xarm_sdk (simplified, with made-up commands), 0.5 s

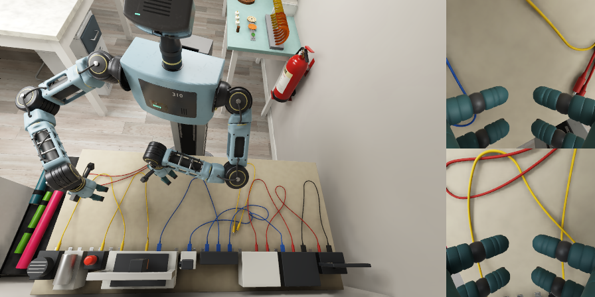R 443 -242 102, -1 0 -100, -2 100 0, 20, tips 19 -18 109, 19 18 109, -19 18 109, -19 -18 109. L 292 -6 91, 0 0 -100, -45 -89 0, 21, tips 19 18 109, 19 -19 109, -19 -19 109, -19 18 109. Base. Camera 566 210 984, -47 2 -88, -20 97 13
right.set_servo_cartesian([442.7, -242.2, 101.6, 180.0, -0.3, -178.6])
right.set_gripper_position(150)
right.move_thumb(18.6, -17.7, 109.0)
right.move_index(18.6, 18.2, 109.1)
right.move_middle(-18.6, 18.1, 109.3)
right.move_ring(-18.6, -18.3, 108.9)
left.set_servo_cartesian([291.8, -5.9, 91.1, -180.0, 0.1, -27.0])
left.set_gripper_position(158)
left.move_thumb(18.5, 18.4, 109.2)
left.move_index(18.6, -18.6, 108.8)
left.move_middle(-18.6, -18.6, 108.9)
left.move_ring(-18.6, 18.3, 108.7)
base.move(0.0, 0.0, 0.0)

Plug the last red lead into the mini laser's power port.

right.set_servo_cartesian([443.0, -241.4, 101.6, 180.0, -0.4, -178.6])
right.set_gripper_position(154)
right.move_thumb(18.6, -17.5, 109.0)
right.move_index(18.6, 18.8, 108.9)
right.move_middle(-18.6, 18.1, 109.4)
right.move_ring(-18.6, -18.4, 109.5)
left.set_servo_cartesian([292.3, -5.5, 91.1, -180.0, 0.1, -27.0])
left.move_thumb(18.5, 18.5, 109.3)
left.move_index(18.6, -18.8, 109.0)
left.move_middle(-18.6, -18.9, 109.1)
left.move_ring(-18.6, 19.0, 109.0)
base.move(-58.6, -6.3, -12.5)
